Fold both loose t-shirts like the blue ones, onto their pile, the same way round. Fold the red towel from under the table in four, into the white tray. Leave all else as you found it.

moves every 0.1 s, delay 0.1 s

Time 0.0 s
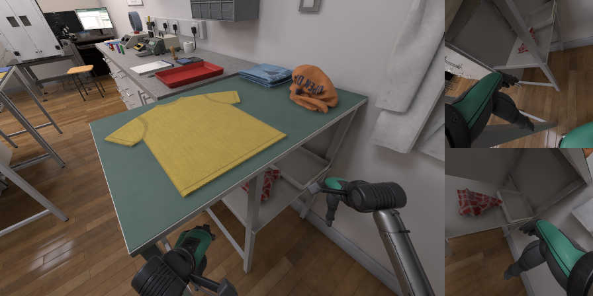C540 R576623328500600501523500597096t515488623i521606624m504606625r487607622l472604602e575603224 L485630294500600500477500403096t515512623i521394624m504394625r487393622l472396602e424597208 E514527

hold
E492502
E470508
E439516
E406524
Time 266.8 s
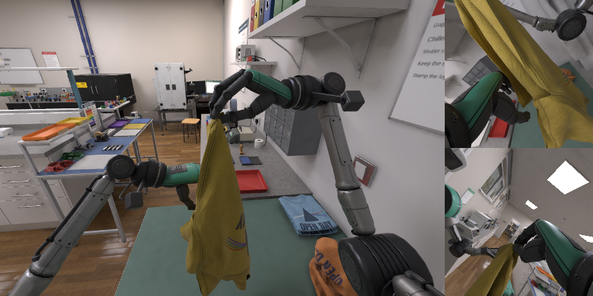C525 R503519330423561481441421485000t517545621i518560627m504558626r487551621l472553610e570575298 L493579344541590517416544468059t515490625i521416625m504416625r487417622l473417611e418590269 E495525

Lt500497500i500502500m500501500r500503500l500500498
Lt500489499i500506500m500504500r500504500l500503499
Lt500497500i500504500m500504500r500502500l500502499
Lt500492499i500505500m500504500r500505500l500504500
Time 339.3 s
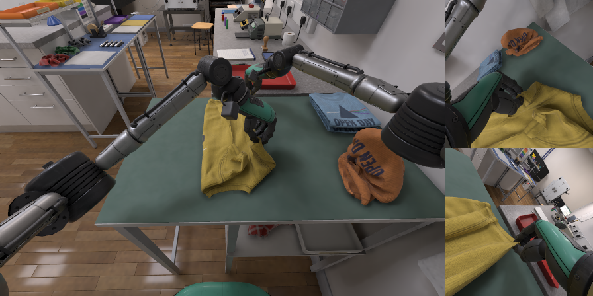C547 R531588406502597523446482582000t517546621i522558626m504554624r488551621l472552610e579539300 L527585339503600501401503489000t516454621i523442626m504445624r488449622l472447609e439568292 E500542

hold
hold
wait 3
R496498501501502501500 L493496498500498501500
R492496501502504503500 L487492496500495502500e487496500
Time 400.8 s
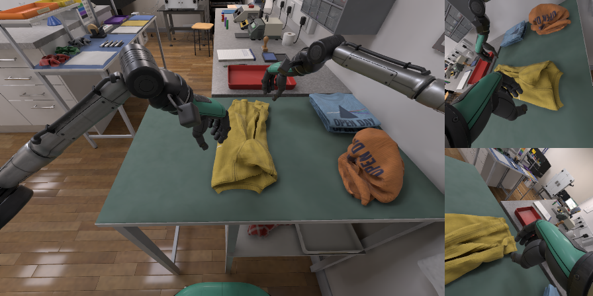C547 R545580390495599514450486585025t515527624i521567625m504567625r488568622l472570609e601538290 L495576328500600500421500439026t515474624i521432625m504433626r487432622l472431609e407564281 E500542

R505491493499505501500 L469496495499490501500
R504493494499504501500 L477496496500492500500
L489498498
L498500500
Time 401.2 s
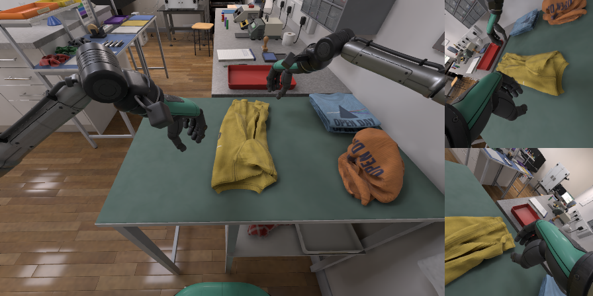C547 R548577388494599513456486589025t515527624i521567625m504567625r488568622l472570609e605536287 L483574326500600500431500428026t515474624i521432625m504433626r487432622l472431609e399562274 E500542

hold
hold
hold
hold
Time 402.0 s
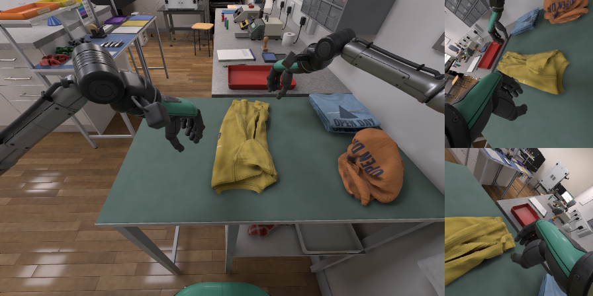C547 R548577388494599513457486589025t515527624i521567625m504567625r488568622l472570609e604540287 L483574326500600500431500428026t515474624i521432625m504433626r487432622l472431609e398562274 E500542

Re490527501
Re488527501
Re486526501
Re483525501
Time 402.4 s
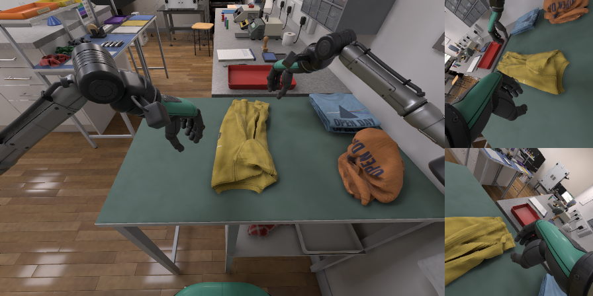C547 R548576388494599513457486589025t515527624i521567625m504567625r488568622l472570609e600552287 L483574326500600500431500428026t515474624i521432625m504433626r487432622l472431609e398562274 E500542

Re481525501
Re478524501
R499500499500500499500e475523502
Re473520502
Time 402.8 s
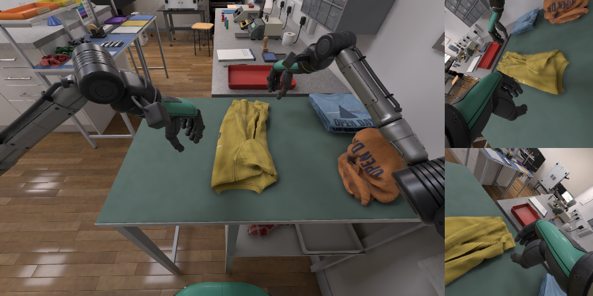C547 R548576387494599513457486589025t515527624i521567625m504567625r488568622l472570609e589565288 L483574326500600500431500428026t515474624i521432625m504433626r487432622l472431609e398562273 E500542

R499500500e471519502
Re469516502
Re467513502
Re466510502
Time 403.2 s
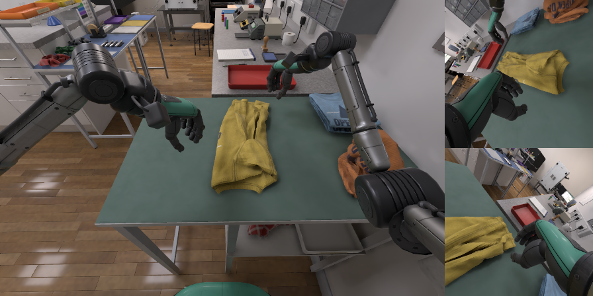C547 R548577388494599513457486589025t515527624i521567625m504567625r488568622l472570609e579571288 L483574326500600500431500428026t515474624i521432625m504433626r487432622l472431609e398562274 E500542

Re469507502
hold
hold
hold
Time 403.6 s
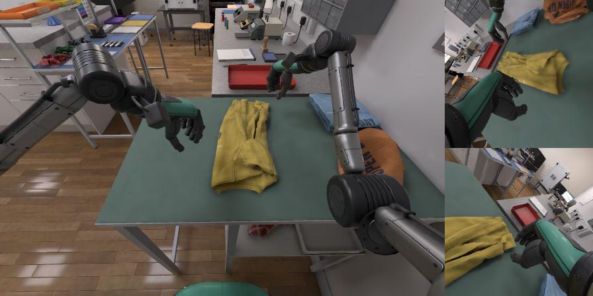C547 R548577388494599513457486589025t515527624i521567625m504567625r488568622l472570609e568574289 L483574326500600500431500428026t515474624i521432625m504433626r487432622l472431609e398562273 E500542

hold
R499494499e502494499 L500494500e502497500
R499486499e508485498 L500487500e504493498
R500481499e511477497 L500483499e506490497
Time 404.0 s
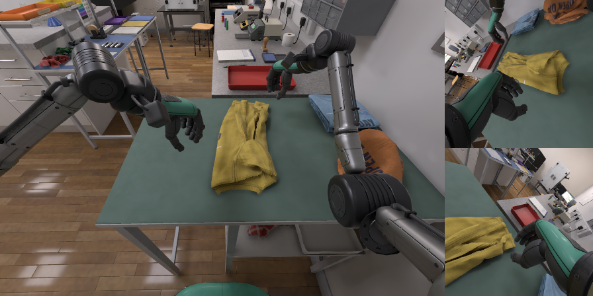C547 R548576388494599513457486589025t515527624i521567625m504567625r488568622l472570609e568575289 L483574327500600500431500428026t515474624i521432625m504433626r487432622l472431609e398563274 E500542

R501486499e511480497 L500487499e506492496
R501495500e509488497 L500494500e505498497
R500502501e506497499 Le503503499
hold
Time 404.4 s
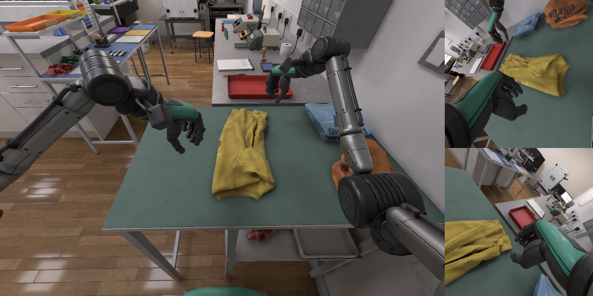C546 R548577390494599513457486589025t515527624i521567625m504567625r488568622l472570609e572573291 L483575329500600500431500428026t515474624i521432625m504433626r487432622l472431609e401566275 E500542

hold
hold
R499500481499498500500t500498500i500501500m500502500r500501500l500502500 L503503496t500501500i500499500m500498500r500498500l500498500
R497502463498497499500t500494500i500506500m500506500r500506500l500506500 L505507493501499499500t500506500i500494500m500494500r500494500l500494500
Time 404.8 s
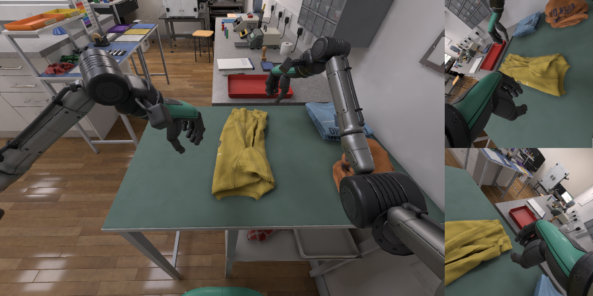C546 R548578387494599512455487589026t515526624i521567625m504567625r488568622l472570609e574574288 L483576328500600500431500428027t515474624i521432625m504433626r487432622l472430609e401566274 E500542

R497503457498496499500 L507509491501498499500
R496503457498495499500 L506508492501498499500
R496503457497496499500 L506509492501498499500
R496503457497496499500 L506509493
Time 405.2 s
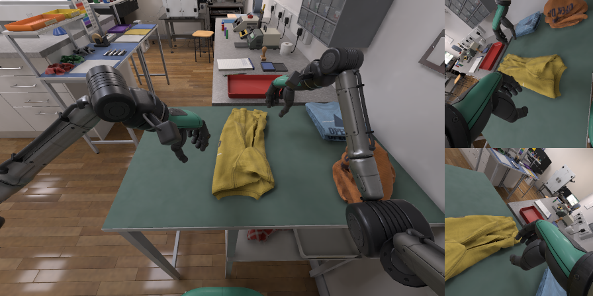C546 R546579368495599510450489586037t515521624i521573625m504573625r487574622l472575609e578584279 L486580325501600502433502426038t515480624i521427625m504427626r487426622l472425609e401569272 E500542

R496503457497495499500 L506509493501499499500
R496505457497495499500 L507509492501498499500
R494510456497496499500 L509512491501497499500
R493515455498496500500e502519469 L512515490500497500500
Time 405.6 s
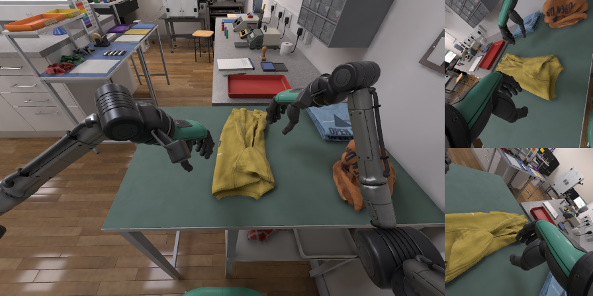C546 R545581352496600507445492583037t515521624i521573625m504573625r487574622l472575609e580589272 L489584322502600503435504424038t515480624i521427625m504427626r487426622l472425609e401570271 E500542

R493518455498495500500e501519465 L513516490500497500500
R492519455498495499500 L513516490500497500500
R492519454498495499500 L513516490500497500500
R493519457498495499500 L512517490500497500500
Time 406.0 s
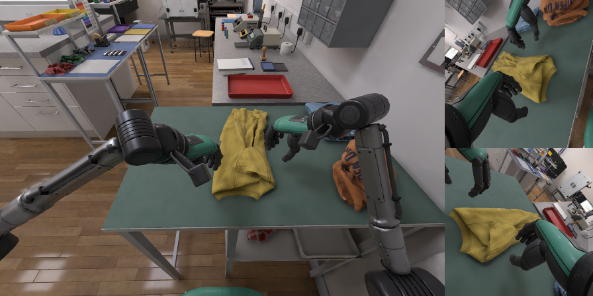C546 R541589332497600505440494580037t515521624i521573625m504573625r487574622l472575609e582597257 L494591318502600503439504421038t515480624i521427625m504427626r487426622l472425609e404575270 E500542

R494518473 L509517493
R496518490 L506516498
R497519498 L504517501
R497518499 L503516502
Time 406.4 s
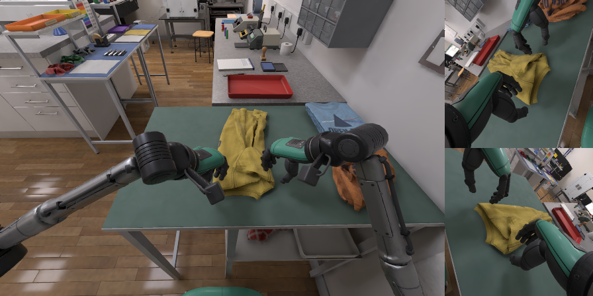C546 R539597323498600503437496578037t515521624i521573625m504573625r487574622l472575609e583600244 L498598316502600503440504420038t515480624i521427625m504427626r487426622l472425609e406579268 E500542

R498513499 L502512501
R500509499 L501508499
R500508500 L500507499
R500508500 L500507500
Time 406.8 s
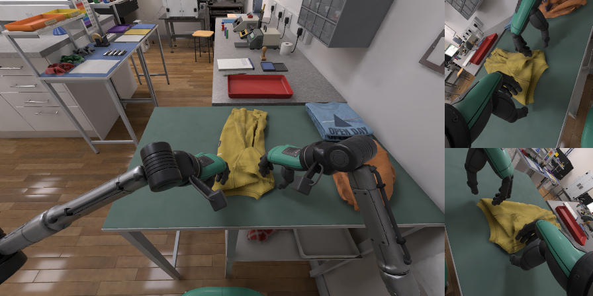C546 R539603322498600503437496578037t515521624i521573625m504573625r487574622l472575609e584601239 L498604316502600503440504420038t515480624i521427625m504427626r487426622l472425609e406580266 E500542

R500508500e497502495 L500507501
R500507500e497501496 L500506500
R500504500e498500497 L500504500
L500501500
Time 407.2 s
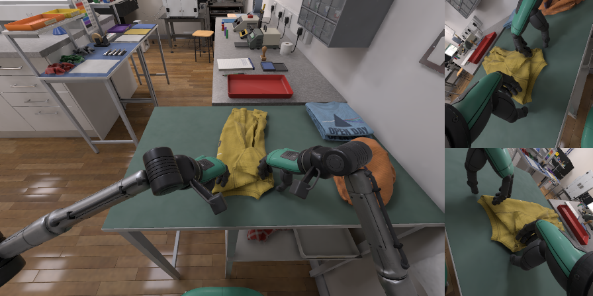C546 R539606323498600503437496578037t515521624i521573625m504573625r487574622l472575609e583602237 L498607316502600503440504420038t515480624i521427625m504427626r487426622l472425609e406581265 E500542

hold
hold
R500501500 L500501500
R500502500m500501501 L500502500
R500502500
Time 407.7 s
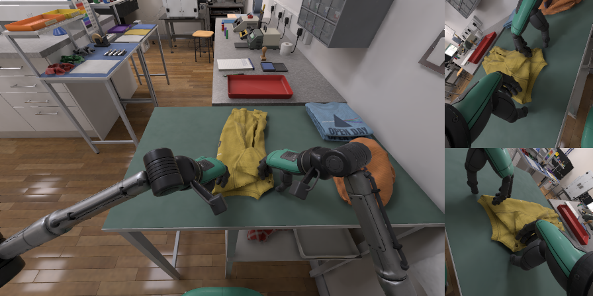C546 R539607323498600503437496578037t515521624i521573625m504573625r487574622l472575609e583602236 L499607316502600503440504420038t515480624i521427625m504427626r487426622l472425609e406581265 E500542

Lm500499500
hold
Ri500501501
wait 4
Rt500502500i500497500m500499500r500495500l500495500 Lt500499500m500501500r500504500l500503500
Rt501507499i500495499m500498499r500492500l500493500 Lt500494499i500502500m500502499r500506500l500505500
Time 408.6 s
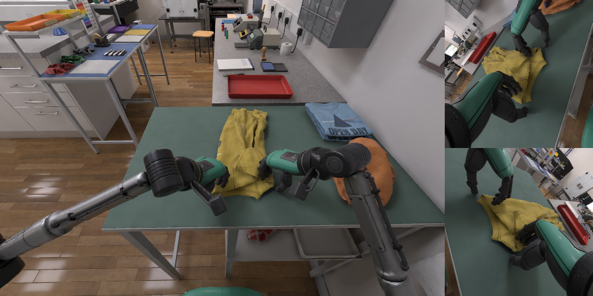C546 R539607323497600504437496578037t515521624i521572626m504573626r488573622l472574609e583602236 L498607316502600503440504420038t515480624i521427625m504427625r487427622l472425609e406581265 E500542

Rt500502500i500497500r500496500l500496500 L500500501t500498500m500502500r500502500l500501500
Ri500500499m500498500r500502500l500502500 Lt500497500i500501500r500503500l500503500
Ri500501500 Lt501492499i500504500m500503500
R500501500m500498501 Lt500499500i500501500m500501500r500500499l500501500
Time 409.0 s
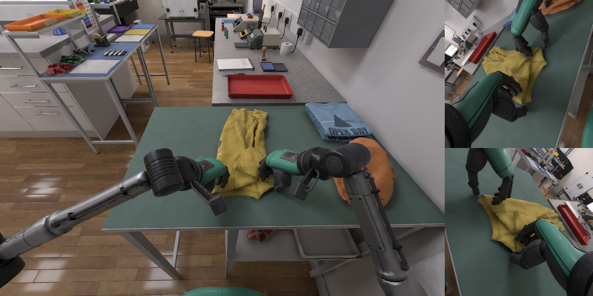C546 R539607323497600503437496578032t515523624i521570625m504572625r487571622l472572609e583602236 L499607317502600503440504420031t515475624i521428625m504429625r487432622l472429610e406581265 E500542

Rm500499500r500497500l500497500 Lt500495499i500504500m500502500r500502500l500503500
Rt500506499i500498499m500498499r500494500l500495500 Lt499502501i500502500m500502500r500499500l500500499
Rt500502500i500498500m500497500r500498500l500498500 Lt500498500m500501500r500503500l500503500
R500501500t500504500i500498500m500498500r500497500l500497500 L501500500t500492498i500505499m500503499r500503500l500502500
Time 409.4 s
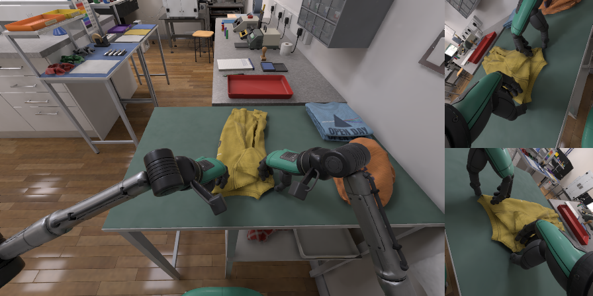C546 R539607323497600503437496578029t515526624i521569625m504570625r487567622l472569609e583602236 L498607317502600503440504420027t515473624i521431625m504431625r487432622l472431609e406581265 E500542

Rt501508498i500495499m500497499 Lt500502500i500501500m500502500r500499500l500499500
Rt501514497i500492499m500496499r500497500l500497500 L500500500
Rt501513496i500492498m500495499r500497500l500497500 Lt500503501i500501500m500502500r500500499l501500500
R500500500t501513496i500491498m500495499 Lt500498500i500501500m500501500r500505500l500504500
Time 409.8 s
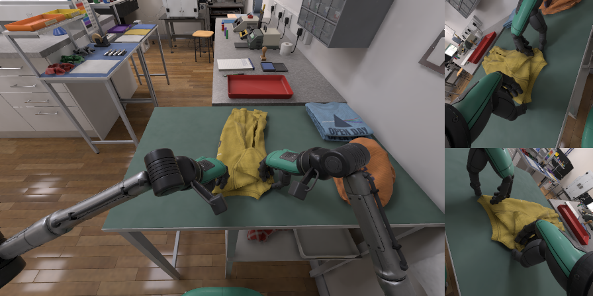C546 R538607323498600503437496578015t516536622i521565624m504567624r487565622l472567609e583602236 L499607317502600503440504420026t515473624i521433625m504432625r487432622l472431609e406581265 E500542

R499500500t501507498m500496500r500497500l501497500 Lt501489498i500504499m500502499
Rt500502500i500497500 L500500501t500499500i501500500m500501500r500502500l500502500
R500500500t499498501r500497500l500497500 Lt500495499i500503500m500503500r500502500l500502500
Rt499496502i500500501r500497500l500497500 Lt500491497i500506499m500504499l500502500
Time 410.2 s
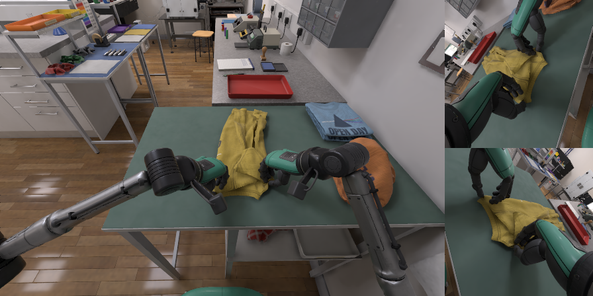C546 R538607323498600503437496578004t516542620i521559624m504563624r487562622l473563609e582602237 L499607317502600503440504420019t516468623i521435625m504433625r487437621l472434609e406581265 E500542

Rm500499500r500497500 Lt501487496i499508498m500505499r500502500l500502500
Rl500498500 L501500500t501486495i499508497m500505498r500502500l500502500
Rt500501500i500499500m500498500r500498500 Lt501488496i500507498m500505499r500502500l500502500
R499500501t501508497i500495498m500496499l500499500 Lt501487495i500508498m500505499r500502500l500502500
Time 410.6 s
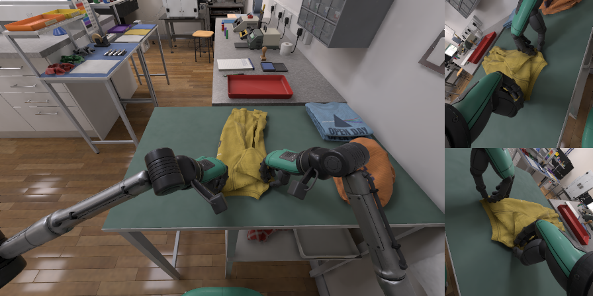C546 R538607323498600503437496578007t516539622i521559624m504562624r487559622l472560609e582602237 L499607317502600503440504420001t516456620i520442623m504439624r487439622l472437609e406581265 E500542

Rt502514495i500492498m500495499l500499500 L500500501t502486494i500510497m501505499r500502500l500502500
Rt502520491i499489496m501494498l500499500 Lt502485493i499512496m501506498r500503500l500503500
R500501500t502519491i499489496m501494498r500499500l500499500 Lt502485493r500503500l500503500
Rt502519491i499488495r500498500l500498500 L501500500t503484493i499513496m500505499r500503500l500503500
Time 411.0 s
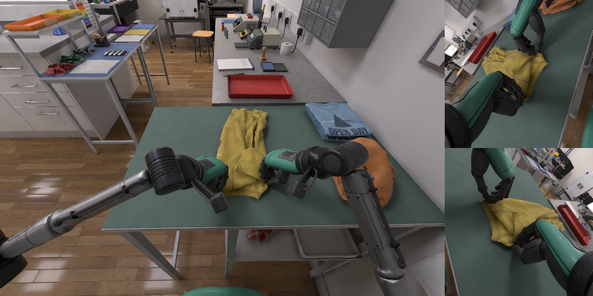C546 R538607323498600503437496578000t516543621i521558624m504558623r487557622l472559609e582602237 L499607317502600503440504420000t515454620i521442624m505443623r487442622l472440609e407581265 E500542

R499500501i500487495m500495498 Lt503484492i499514495
Rt503520490m500494498r500498500l500498500 Lt503483492m500505499r500502500l500502500
Ri499486495 L500500501t504482491i499515494r500502500l500502500
Lt504482491m500505498r500502500
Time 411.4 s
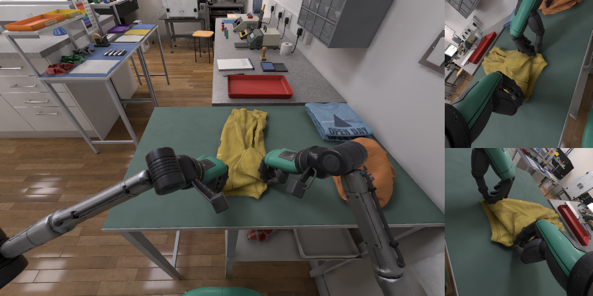C546 R538607323498600503437496578000t516544621i522558624m504557624r487555622l472557609e582602237 L499607317502600503440504420000t514453620i520442624m504445623r487445622l472443609e407581266 E500542

Rt502520490m500494498r500499500l500499500 L500500500t504482491i500516494r500502500l500502500
Ri499485495
Rt503521490r500499500l500499500 Lt504482491
Rm500494498r500498500l500499500 Lt504482491i499516494m500502499r500501500
Rt503522490i500484494m501493498l500498500
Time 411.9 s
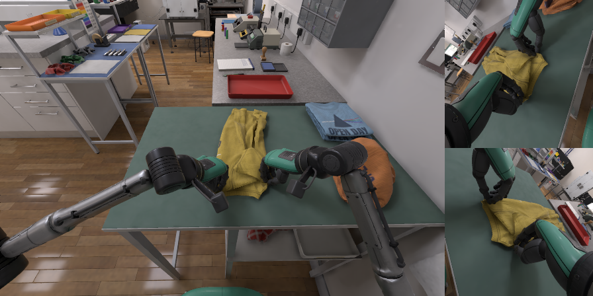C546 R538607323498600503437496578000t515544622i520557625m504556624r487553622l472555609e582602237 L499607318502600503440504420000t514452620i521443625m504448622r487447622l472445609e407581266 E500542

Rt503523489m501493497 Lt504482491m500503500l500501500
Rr500499499 Lr500501500
Ri499483493m500492496r500499500l500499500 Lt504481490i499516493
Rr500499500 Li499517493m501503498r500501500l501501500
Lt504480490r500501500
Lm500503498
R501497501 L500496500
R500490501 L500488501l500501500
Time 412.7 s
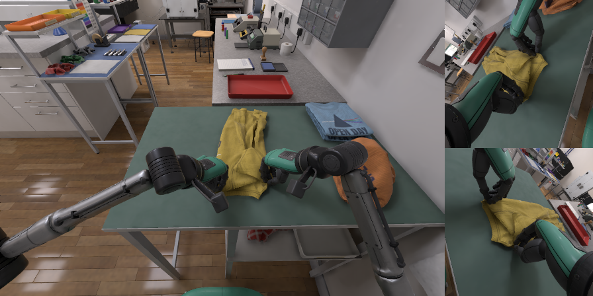C546 R538606324498600503437496578000t516544622i520557625m504555624r487551622l472553609e582602238 L499607317502600503440504420000t514452621i521443625m504449623r487449622l473447609e407581266 E500542

R500484501t503523488m501493497 L501483502i499518493m501504499
R500481501 L501482501r500501500
R501481503 L501480503
R501480507501500502500 L501478506502500499500m500505498l500501500
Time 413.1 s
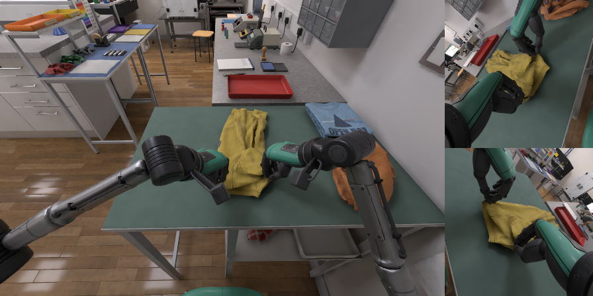C546 R538600324498600503437496578000t516544622i520557625m504555625r487551622l472553609e582601241 L499600318502600503440504420000t514452621i521444625m505449624r487450622l473448609e408580268 E500542

R502479509502500503500 L501477508503500498500t504480489
R502478509503500502500 L501478508503500498500
R501484506502500501500 L501483506502500498500t504479489i498518492
Lr500501500
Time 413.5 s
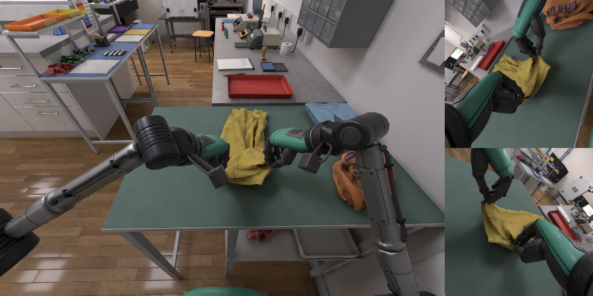C546 R538591328495600506437492577000t516544622i520557625m504555625r487551622l472553609e582599249 L500590321505600507440509420000t514452621i520443625m504449624r487450622l473449609e409578272 E500542

L500498500
hold
R500499500 Lm501505497
hold
hold
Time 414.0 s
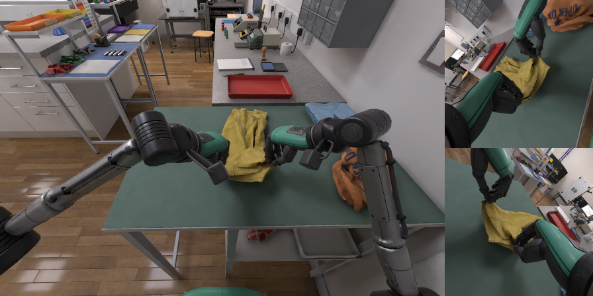C546 R538590328494600506437491577000t516544622i520557625m504555625r487551622l472553609e582599250 L500589322505600507440509420000t512452621i518443626m504448624r487451622l473449609e409578273 E500542

R502490509502500502500 L501488511502501499500
R504481518504501503500 L502476521504501497500
R504478522505501504500 L502472525504501496500
R504478522505501504500 L502473526505501497500
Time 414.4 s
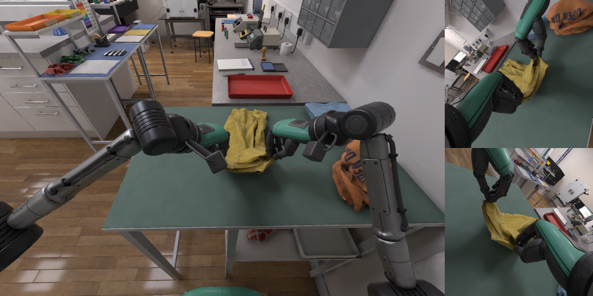C546 R539586332492599509438488577000t516544622i520557625m504555625r487551622l472553609e582598254 L501584326507599510440512421000t512452621i518443626m504448624r487451622l473449609e410576275 E500542

R505481522505502504500e494495517 L503475529505501496500
R505484523505502504500 L504479531505502495500
R505486524506502504500 L504482533506503496500
R505487525506503504500 L504482533506502496500
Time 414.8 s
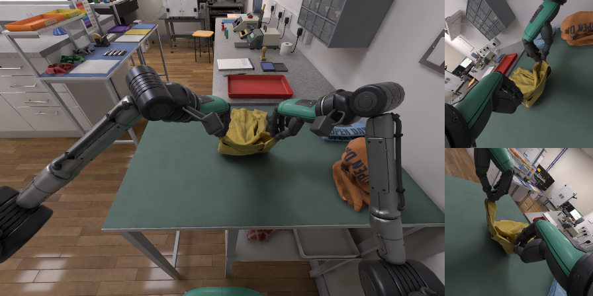C546 R541578342486598517441478578000t516544622i520557625m504555625r487551622l472553609e580596261 L502574339514598516439521424000t512452621i518443626m504448624r487451622l473449609e414573281 E500542

R505491525506503504500 L504487533506502495500
R505495524506502504500 L504494533506502495500
R505497524506502504500 L503496533506502495500
R505498524506503504500 L503497533505502495500
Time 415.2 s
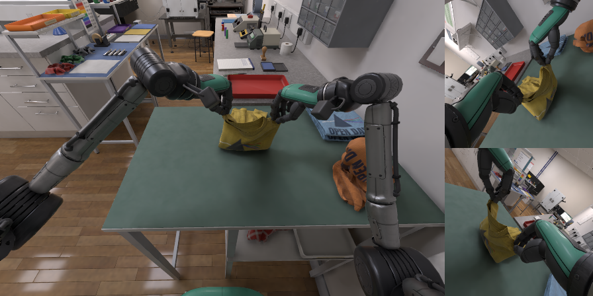C546 R543573355480594527445467577000t516544622i520557625m504555625r487551622l472553609e578594266 L504568356521594525438533429000t512452621i518443626m504448624r487451622l473449609e418571285 E500542

R505501525506503503500 L504502533505502496500
R505505526505502503500 L505506533505502496500
R505507526505502503500 L505508533505502496500
R505508526505503503500e491500504 L504510533505502496500
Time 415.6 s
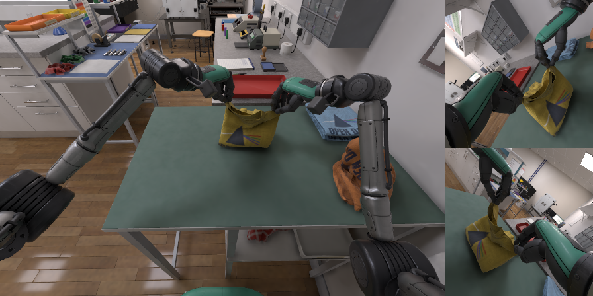C546 R545574365477591534450459576000t516544622i520557625m504555625r487551622l472553609e577593268 L506568369527592530438540433000t512452621i518443626m504448624r487451622l473449609e422571287 E500542

R505511524505502503500 L504514531504502496500
R504514522504502502500 L504518529503501497500
R503516522503502501500e503498502 L504520528503501497500
R503515520503501501500e509496503 L504519525503501498500
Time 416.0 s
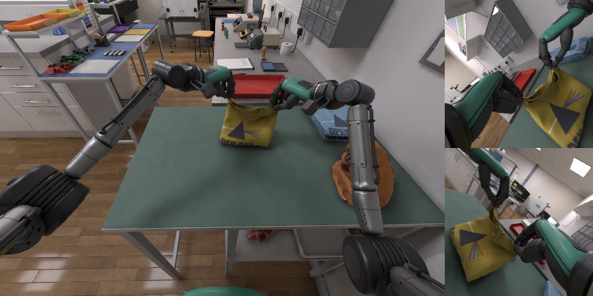C546 R547579376474588540454453575000t516544622i520557625m504555625r487551622l472553609e574593269 L508574383533588533438547437000t512452621i518443626m504448624r487451622l473449609e428570290 E500542

R503509512e508497501 L502512515502500499500
L501504505
hold
hold
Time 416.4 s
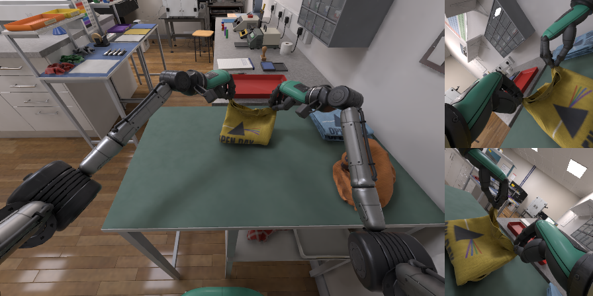C546 R548583382474587542455450574000t516544622i520557625m504555625r487551622l472553609e577591270 L509580390535587535439550439000t512452621i518443626m504448624r487451622l473449609e432570291 E500542

hold
hold
hold
R500500500 L501500500
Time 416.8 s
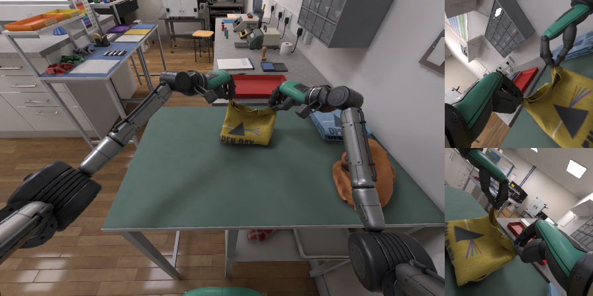C546 R548583382474587543455450574000t516544622i520557625m504555625r487551622l472553609e577591270 L509580390535587536439550438000t512452621i518443626m504448624r487451622l473449609e432570291 E500542

hold
hold
hold
hold
R501504505501500501500 L500505505500500499500
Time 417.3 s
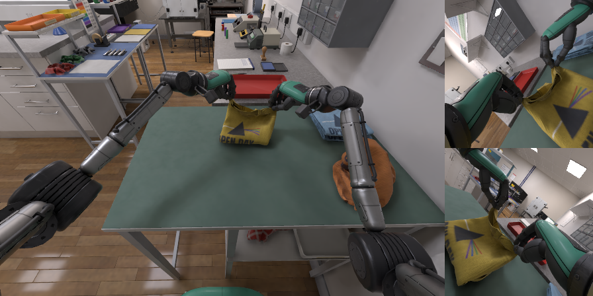C546 R548583382474587543455450574000t516544622i520557625m504555625r487551622l472553609e577591270 L509580391535587536439550438000t512452621i518443626m504448624r487451622l473449609e433570291 E500542

R501509510 L501511511501500499500
R502512512501500501500 L502514514501500499500
R502511512502500501500 L502513514501500499500
R502511512 L502513514502500499500
